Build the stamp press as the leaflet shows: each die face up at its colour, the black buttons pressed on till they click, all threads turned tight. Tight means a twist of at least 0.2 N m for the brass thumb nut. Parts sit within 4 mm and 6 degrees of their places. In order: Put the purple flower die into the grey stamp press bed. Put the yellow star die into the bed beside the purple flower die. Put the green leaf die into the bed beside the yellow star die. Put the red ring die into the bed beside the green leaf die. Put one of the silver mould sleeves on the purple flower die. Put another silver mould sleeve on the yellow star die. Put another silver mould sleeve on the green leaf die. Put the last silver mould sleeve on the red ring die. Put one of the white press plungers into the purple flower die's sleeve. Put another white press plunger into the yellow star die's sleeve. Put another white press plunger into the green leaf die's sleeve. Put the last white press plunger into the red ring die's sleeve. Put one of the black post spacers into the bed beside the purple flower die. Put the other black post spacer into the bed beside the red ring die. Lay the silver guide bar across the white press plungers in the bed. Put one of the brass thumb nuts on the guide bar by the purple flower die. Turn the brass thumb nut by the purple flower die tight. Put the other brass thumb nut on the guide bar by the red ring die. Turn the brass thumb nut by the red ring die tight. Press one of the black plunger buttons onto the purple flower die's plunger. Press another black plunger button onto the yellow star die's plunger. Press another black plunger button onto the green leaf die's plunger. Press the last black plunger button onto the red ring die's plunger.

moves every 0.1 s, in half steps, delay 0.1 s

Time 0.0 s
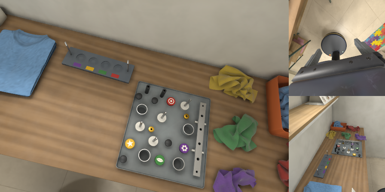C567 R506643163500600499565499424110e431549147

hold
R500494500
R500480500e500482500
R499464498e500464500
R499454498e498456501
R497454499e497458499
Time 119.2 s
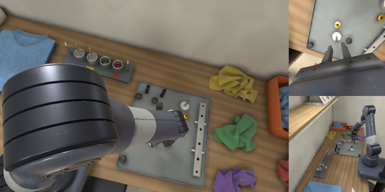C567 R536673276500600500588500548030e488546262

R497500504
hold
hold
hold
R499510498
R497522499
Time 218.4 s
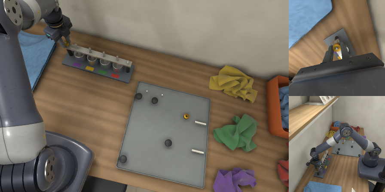C567 R431678387500600501559499581025e437568320

R504498498498618501500
R504498498500620500500
R504498498500618500500
R504498498498618501500
R504498498498618501500
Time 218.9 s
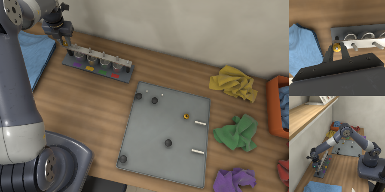C567 R431678387500600500596500473025e437568320

R504498498500620500500
R504498498500620500500
R504498498500618500500
R504498498500616500500
R504498498500616500500
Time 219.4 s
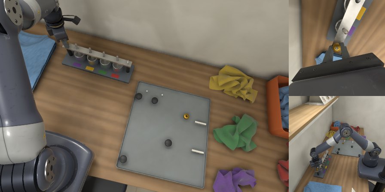C567 R431678387500600500519500402025e437568320

R504498498500620500500
R504498498498618501500
R504498498498618501500
R504498498498616501500
R504498498500594500500
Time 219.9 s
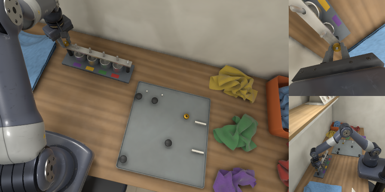C567 R431678388500600500421500439025e437568320

R504498498500568500500
R504498498500536500500
R504498498500512500500
hold
hold
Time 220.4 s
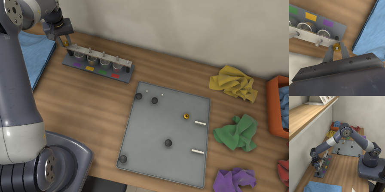C567 R431679388500600501406500466025e437568320

R504498498500502500510
R504498498500502500508
hold
hold
R501498497500486500500
R501498497500462500500
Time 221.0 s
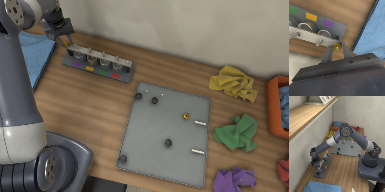C567 R431678388500600500406500466033e437568320

R501498497500434500500
R501498497500406500500
R501498497500390500500
R501498497500384500500
R501498497500384500500
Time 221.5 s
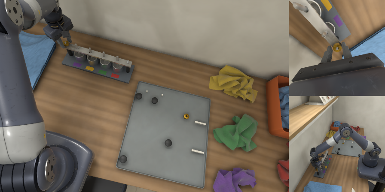C567 R431678388500600500459500409033e437568320

R501498497501384502500
R501498497501384502500
R502498499502384499500
R501498497502382499500
R501498497500384500500
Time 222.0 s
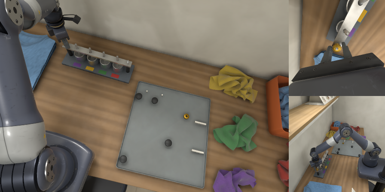C567 R431679388500600500563500423033e437568320

R501498497500384500500
R501498497500382500500
R501498497500384500500
R502498499500384500500
R501498497500384500500
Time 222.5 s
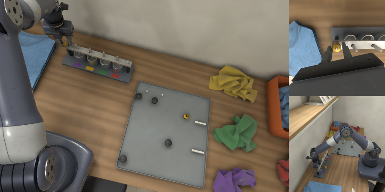C567 R431678388500600500599500511033e437568320

R501498497500384500500
R501498497502382499500
R502498499503384501500
R501498497500386500500
R503498496500384500500
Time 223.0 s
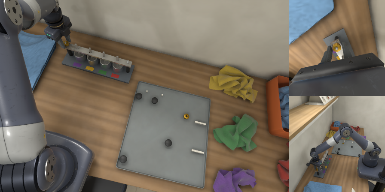C567 R431678388500600501524499597033e437568320

R501498497500384500500
R501498497502384499500
R501500497502384499500
R501498497500382500500
R502498499500396500500
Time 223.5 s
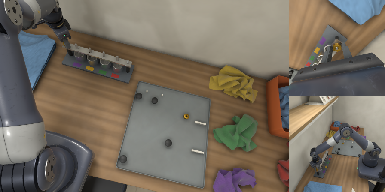C567 R431679388500600501432500573033e437568320

R502498499501422502500
R501498497501450502484
R501498497500478500500
hold
hold
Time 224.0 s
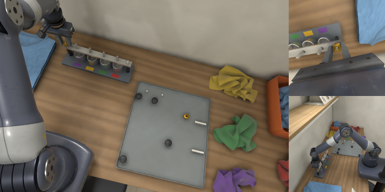C567 R431679388500600500402500518026e437568320

hold
hold
R503498496500514500500
R503498496500538500500
R503498496500566500500
R503498496500594500500
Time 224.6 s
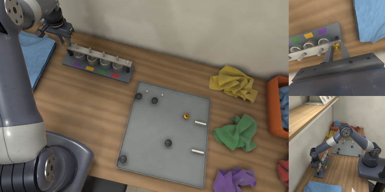C567 R431679388500600500407500538025e437568320

R503498496500610500500
R503498496500614500500
R503498496500616500500
R501498497500616500500
R502498499500616500500
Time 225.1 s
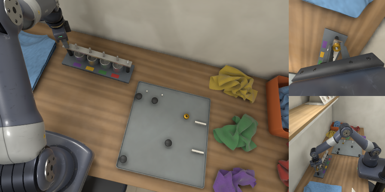C567 R431679388500600501476499597025e437568320

R502498499498616501500
R502498499498618501500
R502498499500618500500
R502498499500616500500
R502498499500614500500
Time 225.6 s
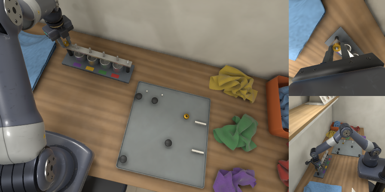C567 R431679387500600500583499556025e437568320

R502498499500616500500
R504498498500618500500
R504498498500616500490
R504498498500616500500
R504498498500616500500
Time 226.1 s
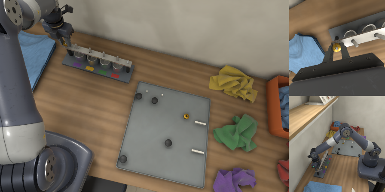C567 R431679387501600500587500451025e437568320

R504498498500616500500
R504498498500616500500
R504498498500618500500
R504498498500616500500
R504498498500616500500
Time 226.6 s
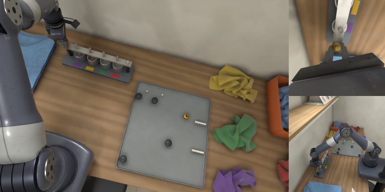C567 R431679388500600500495500400025e437568320

R504498498500616500500
R504498498501618502500
R504498498501602502500
R504498498500580500500
R504498498498550501500
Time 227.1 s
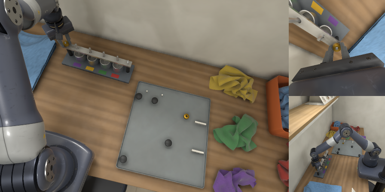C567 R431679388500600501412500452025e437568320

R504498498498522501500
hold
hold
R503498496500498500510
R503498496500498500508
